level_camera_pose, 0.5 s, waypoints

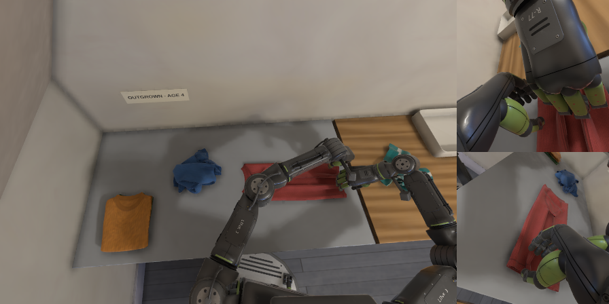R 490 854 284, 3 100 -1, -100 3 1, 36, tips 15 21 124, 21 73 125, 4 72 126, -12 73 122, -28 74 110. L 459 842 382, -1 100 4, -93 0 -37, 36, tips 15 -21 124, 21 -72 126, 4 -73 125, -13 -73 121, -28 -75 109. Base. Camera 920, 0 89 46, 100 0 0
R623713321503600499400503501036t500500500i500500500m500500500r500500500l500500500 L615711345499600504407500463036t500500500i500500500m500500500r500500500l500500500 B500500500

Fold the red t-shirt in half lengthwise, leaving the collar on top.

R621720321502600499400502497036 L620720346499600505406501466036
